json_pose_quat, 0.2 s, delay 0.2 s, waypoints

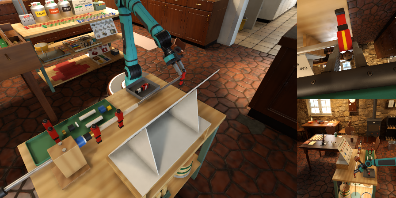R 559 356 148, 52 53 -68, -71 70 0, 27. Base. Camera 1394 176 672, -75 -2 -66, -2 100 0
{"arm": {"position": [0.559, 0.356, 0.148], "rotation": [0.371, -0.354, 0.844, 0.156], "gripper": 0.027}, "base": [0.000, 0.000, 0.000]}

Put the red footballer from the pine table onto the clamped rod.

{"arm": {"position": [0.578, 0.337, 0.148], "rotation": [0.377, -0.355, 0.841, 0.155], "gripper": 0.014}}
